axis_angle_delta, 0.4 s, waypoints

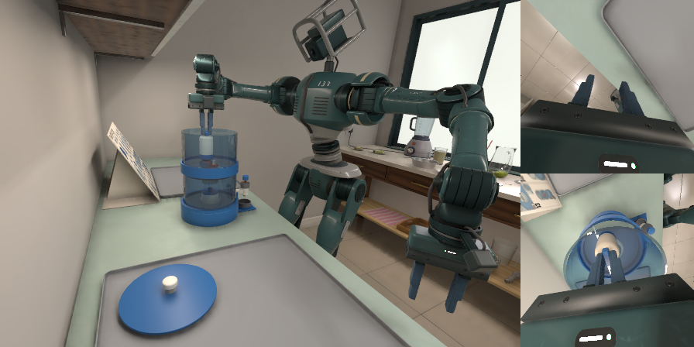R 534 -77 292, 0 0 -100, -97 24 0, 11. L 429 617 84, 1 0 -100, 42 -91 1, 46. Base. Camera 913 716 407, -59 -75 -28, -80 60 6

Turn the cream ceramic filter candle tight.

right position: 0.0 0.0 0.0; rotation: -0.07 0.01 1.00 7.4; gripper: 4.3
left position: 0.0 0.0 0.0
base: 0.0 0.0 0.0
